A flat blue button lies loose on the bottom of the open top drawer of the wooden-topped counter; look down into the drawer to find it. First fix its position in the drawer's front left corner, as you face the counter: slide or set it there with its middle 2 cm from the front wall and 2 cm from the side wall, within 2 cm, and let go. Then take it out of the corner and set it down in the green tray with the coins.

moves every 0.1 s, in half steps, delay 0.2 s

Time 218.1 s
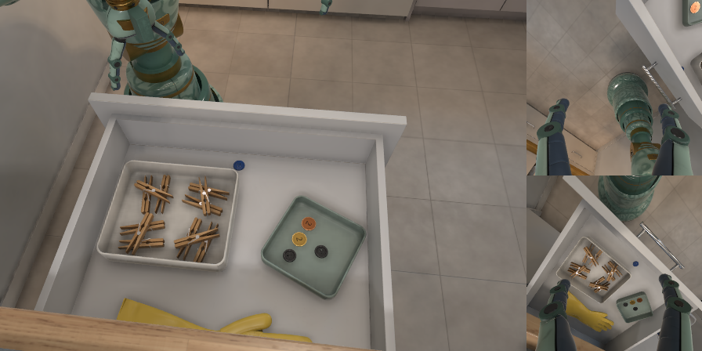C560 R461589344500600500578500563083t500451596i500549597e401557328 L531587378500600500422500437083t500550596i500451597e536555440

R498498502 L498498502
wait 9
L498502500e503510493
Re504506499 L498508500e508530490
R498496500e504512499 L498518502e510548488
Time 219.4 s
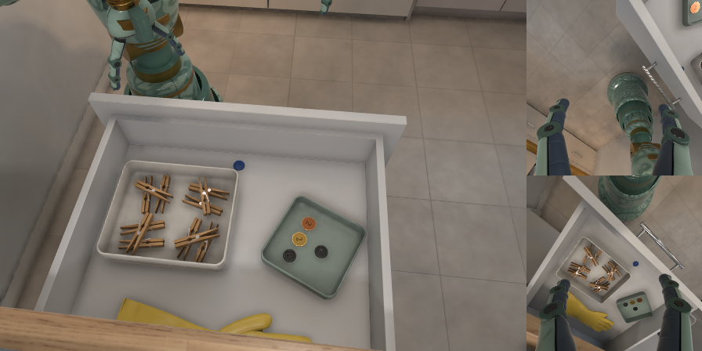C560 R461589344500600500578500563083t500451596i500549597e401557328 L531587378500600500422500437083t500550596i500451597e536555439

Re506516501 L500526502e510558488
Re506520501 L500530502e510562486
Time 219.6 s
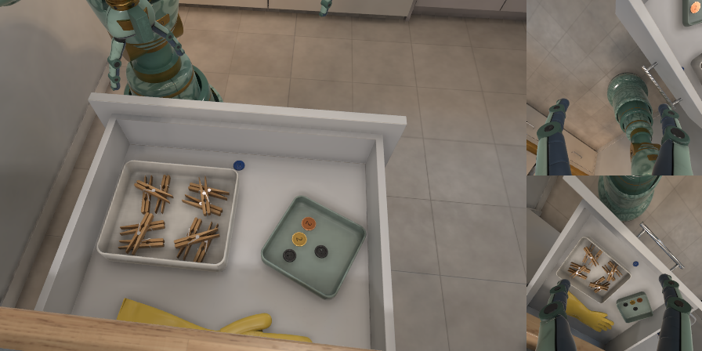C560 R461589344500600500578500563083t500450596i500549597e401558328 L531588377500600500422500438083t500550596i500451597e538560439

Re508522501 L498532500e510562486
Re510522500 L496536501e510564486
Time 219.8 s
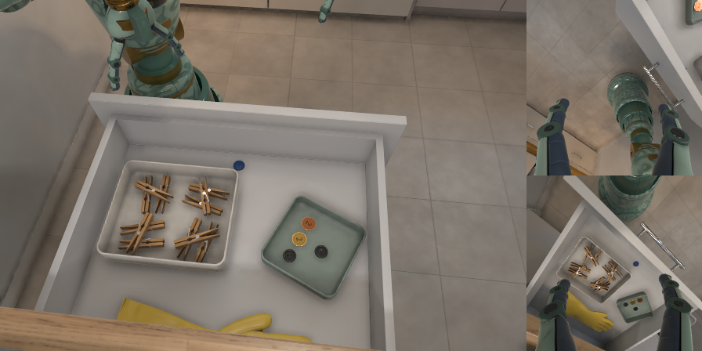C560 R461589344500600500578500563083t500450596i500549597e402560328 L531592377500600500422500437083t500550596i500451597e539567438

R498498502e510522500 L498536502e510562486
Re508522501 L498532502e508558486
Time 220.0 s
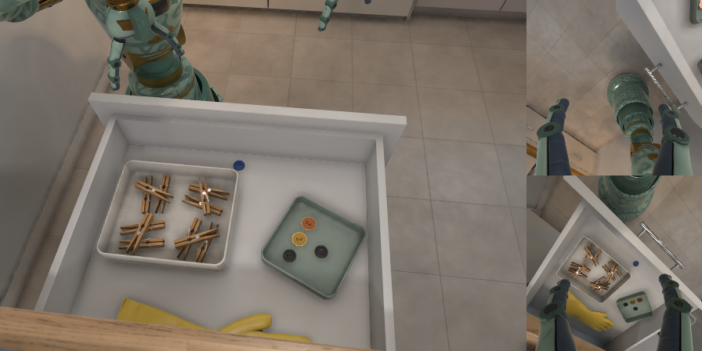C560 R461589344500600500578500563083t500450596i500549597e402563328 L531596377500600500422500437083t500550596i500451597e540574436

R498500502e508520499 L498528502e506552487
Re508516499 L496520503e506544487
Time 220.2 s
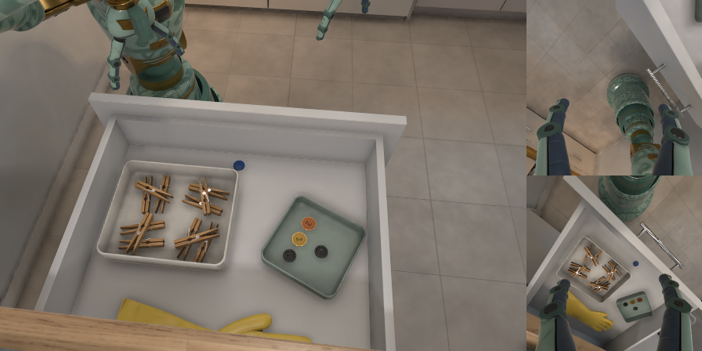C560 R461589344500600500578500563083t500450596i500549597e403565328 L531600377500600500422500437083t500550596i500451597e541580435

R498500502 L496512503e503536485
Re504506499 Le502522489
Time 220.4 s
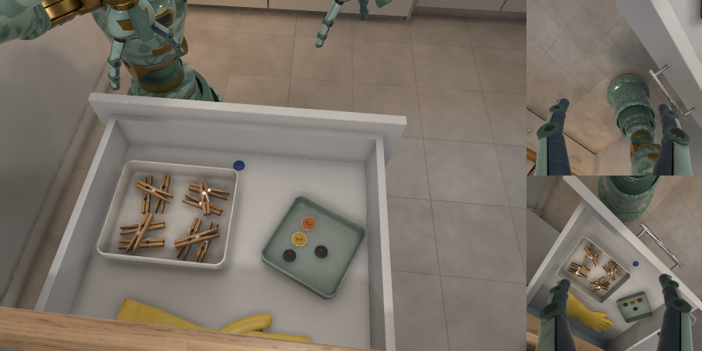C560 R461589344500600500578500563083t500450596i500549597e404567328 L531603377500600500422500437083t500550596i500451597e541585434

hold
hold
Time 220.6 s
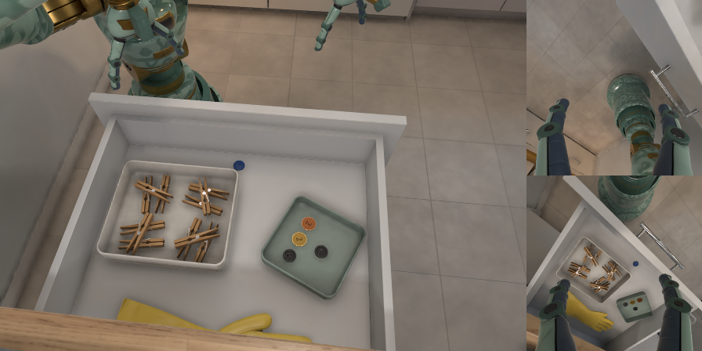C560 R461589344500600500578500563083t500450596i500549597e404568328 L531604377500600500422500437083t500550596i500451597e542588433

R498502500
hold
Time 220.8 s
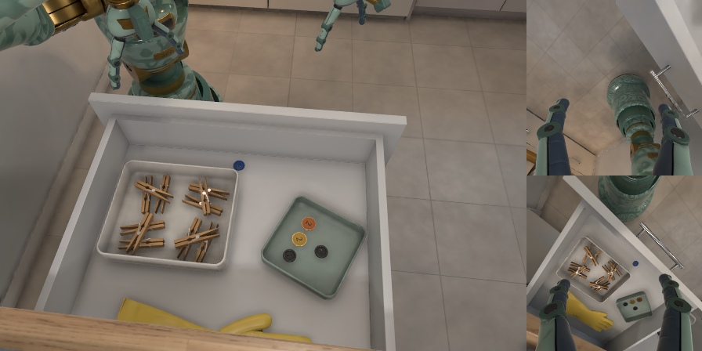C560 R461589345500600500578500563083t500450596i500549597e404567328 L530604378500600500422500437083t500550596i500451597e541588433

Rt500503500i500495500
R504508499502506502500t500511497i500488496
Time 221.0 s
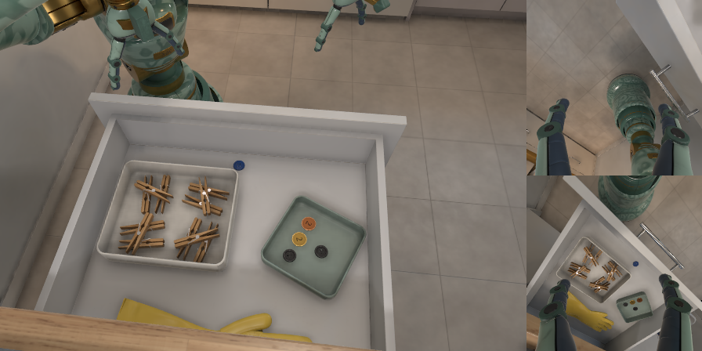C560 R461589344500600500578500563083t500450596i500549597e404567328 L531604377500600500422500437083t500550596i500451597e541588433

R512520498505514503500t500512495i500489495
R521534494509526506500t500511493i500488491
